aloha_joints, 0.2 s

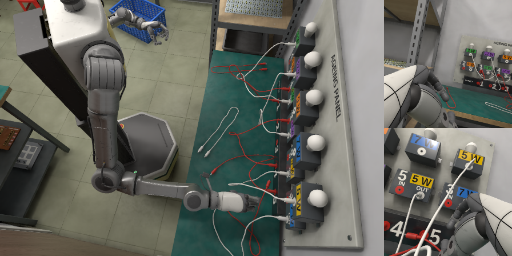R joints -26 30 27 94 -22 1 81, 402 -718 936, 76 -15 -63, 47 -55 69, 10, tips 17 32 122, 18 70 124, 7 47 80, -11 44 71. L joints -31 21 4 140 83 -48 -7, 359 186 940, 17 -84 -52, -90 8 -43, 11, tips 17 -32 122, 18 -70 124, 7 -47 80, -11 -44 71. Torso joints 797. Base. Camera 142 -787 1868, 15 42 -90, 92 -38 -2
[-0.539, 0.361, 0.069, 2.437, 1.445, -0.845, -0.128, 0.10, 0.017, -0.032, 0.122, 0.018, -0.070, 0.124, 0.007, -0.047, 0.080, -0.011, -0.044, 0.071, -0.459, 0.526, 0.468, 1.649, -0.379, 0.021, 1.406, 0.10, 0.017, 0.032, 0.122, 0.018, 0.070, 0.124, 0.007, 0.047, 0.080, -0.011, 0.044, 0.071, 0.797, 0.000, 0.000, 0.000]

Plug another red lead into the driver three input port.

[-0.539, 0.361, 0.069, 2.437, 1.445, -0.845, -0.128, 0.11, 0.016, -0.032, 0.122, 0.018, -0.070, 0.123, 0.007, -0.047, 0.080, -0.011, -0.044, 0.071, -0.420, 0.532, 0.441, 1.627, -0.391, 0.032, 1.378, 0.10, 0.016, 0.032, 0.122, 0.018, 0.070, 0.124, 0.007, 0.047, 0.080, -0.011, 0.044, 0.071, 0.797, 0.000, 0.000, 0.000]
